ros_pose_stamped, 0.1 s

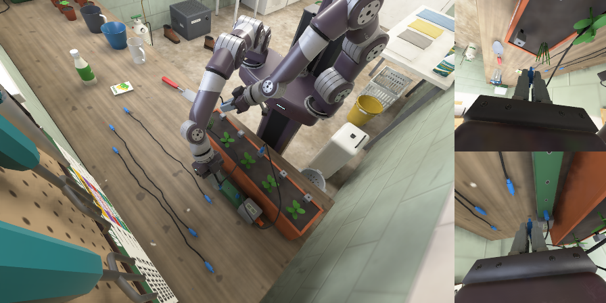R 562 123 1008, -1 56 -83, -100 0 1, 12. L 352 -65 1115, 24 -64 -73, 94 34 0, 12. Base. Camera 800 309 1700, -44 -32 -84, -70 70 10
right_pose: {position: {x: 0.5620, y: 0.1225, z: 1.0080}, orientation: {x: -0.673, y: 0.679, z: 0.212, w: 0.204}}
right_gripper: {position: 0.0121}
left_pose: {position: {x: 0.3523, y: -0.0651, z: 1.1151}, orientation: {x: 0.535, y: 0.762, z: -0.208, w: 0.301}}
left_gripper: {position: 0.0125}
base: {forward: 0.0000, left: 0.0000, turn_left: 0.000}

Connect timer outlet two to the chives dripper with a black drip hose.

right_pose: {position: {x: 0.5646, y: 0.1327, z: 0.9938}, orientation: {x: -0.668, y: 0.674, z: 0.224, w: 0.221}}
right_gripper: {position: 0.0000}
left_pose: {position: {x: 0.3458, y: -0.0747, z: 1.0923}, orientation: {x: 0.528, y: 0.758, z: -0.218, w: 0.315}}
left_gripper: {position: 0.0000}
